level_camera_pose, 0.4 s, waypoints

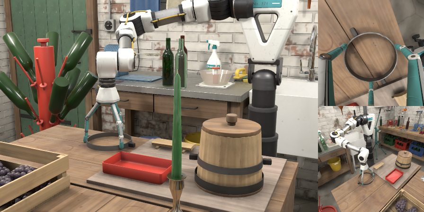R -188 451 1364, 0 100 1, 100 0 10, 164, tips 0 -88 200, 75 44 201, -78 45 200. Base. Camera 1270, 0 23 97, 100 0 0
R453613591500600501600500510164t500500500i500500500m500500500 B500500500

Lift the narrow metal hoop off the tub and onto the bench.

R453612591500600501600500510150t499522504i474484505m532479505
